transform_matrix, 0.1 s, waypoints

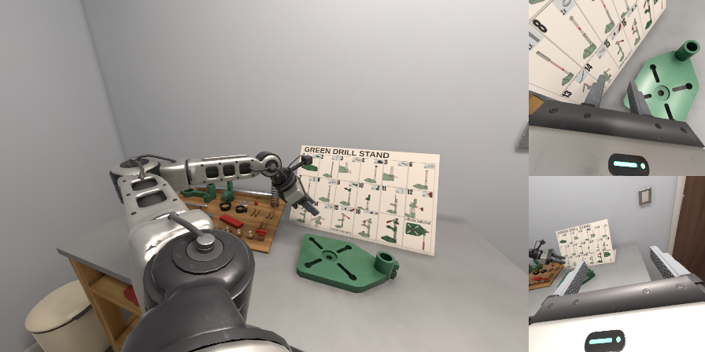R 469 -61 287, 58 81 -9, 81 -58 0, 110. L 362 505 109, 70 -5 -71, -26 -95 -18, 40. Base. Head 72 20. Camera 69 89 389, 29 89 -34, 95 -31 0
right matrix: 0.048 0.815 0.578 0.469 0.071 -0.580 0.812 -0.061 0.996 0.002 -0.085 0.287; gripper: 0.110
left matrix: 0.666 -0.261 0.698 0.362 -0.314 -0.948 -0.055 0.505 0.676 -0.183 -0.714 0.109; gripper: 0.040
base: 0.000 0.000 0.000
head: 1.256 0.351

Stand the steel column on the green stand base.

right matrix: 0.049 0.820 0.571 0.469 0.066 -0.573 0.817 -0.062 0.997 -0.002 -0.083 0.286
left matrix: 0.758 -0.293 0.583 0.311 -0.390 -0.920 0.045 0.574 0.523 -0.261 -0.811 0.099
head: 1.254 0.351
